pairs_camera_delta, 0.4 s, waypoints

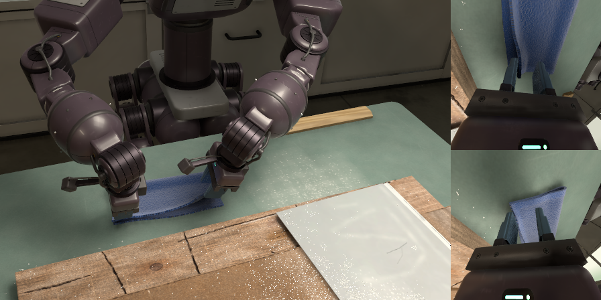R -220 115 1170, -17 51 85, -27 -85 46, 35. L -30 80 1232, -38 59 71, -20 -81 56, 30. Camera 1546, 5 -80 -59

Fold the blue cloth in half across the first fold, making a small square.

R: position x=+38 y=-34 z=-10 rotation rx=-5.2 ry=-10.6 rz=-13.2 | L: position x=+38 y=-42 z=-20 rotation rx=-4.3 ry=-5.2 rz=-11.1
